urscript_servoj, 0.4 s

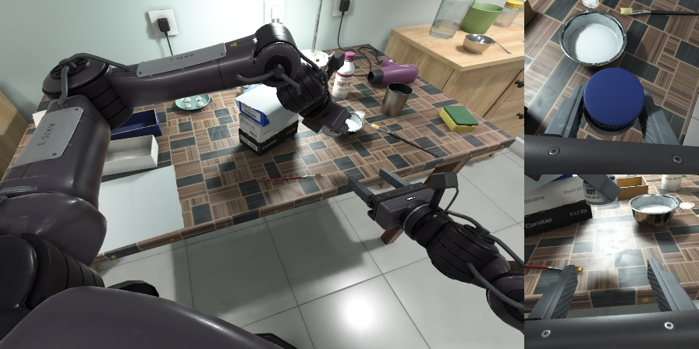R joints 29 51 -46 124 -16 -23 -120, 530 -18 73, 69 67 -28, 70 -71 0, 68. L joints 91 44 -83 101 -59 -22 -62, 636 96 107, 65 -27 -71, -38 -92 1, 49. Torso joints 516. Camera 125 35 474, 58 30 -76, 45 -89 0
servoj([0.5034, 0.8931, -0.8093, 2.1656, -0.2852, -0.4063, -2.0915]) # right
rq_move(98) # right
servoj([1.5954, 0.7644, -1.4414, 1.7621, -1.0307, -0.3777, -1.0841]) # left
rq_move(142) # left
set_torso([0.516])

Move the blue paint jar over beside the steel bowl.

servoj([1.4714, 0.7396, -1.5085, 1.7646, -0.8626, -0.4634, -1.1822]) # left
rq_move(165) # left
